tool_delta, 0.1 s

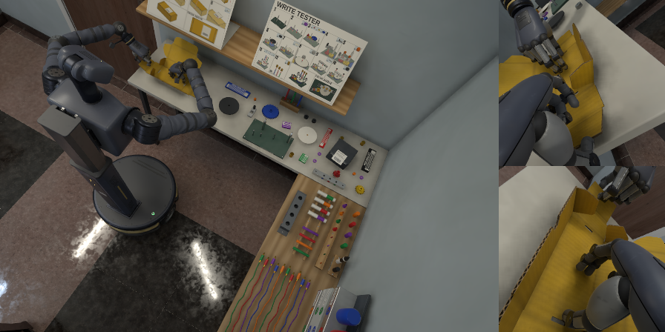R -232 1506 1222, 7 99 13, -85 -1 53, 56, tips 15 11 124, 24 81 125, 7 83 125, -10 41 66, -22 39 59. L -431 1498 1300, 14 99 -7, -87 15 47, 28, tips 17 -17 107, 16 -75 108, 6 -44 74, -10 -40 66, -21 -39 60. Base. Camera 2324, 11 90 41, 99 -12 0

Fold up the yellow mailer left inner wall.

R502498515502500500506t501499499i501510500m500499500r500500500l500500500 L499484491500501500496t500497499i500500500m500500500r500500500l500500500 B500500500
